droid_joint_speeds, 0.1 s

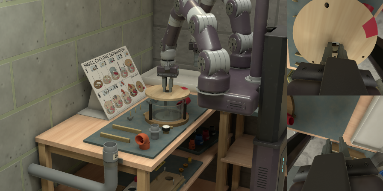R joints 36 17 29 99 0 35 -64, 362 -407 217, 0 0 -100, 48 -88 0, 24. L joints -41 38 17 92 0 33 -37, 382 -88 160, 0 0 -100, -98 -21 0, 19. Torso joints 803. Base. Camera -494 1801 876, 44 -83 -34, -88 -47 0

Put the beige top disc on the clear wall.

[0.00, 0.00, 0.00, 0.00, 0.00, 0.00, 0.00, 0.75, 0.01, 0.10, 0.01, -0.07, 0.00, -0.03, -0.09, 0.73, 0.000, 0.000, 0.000, 0.00]
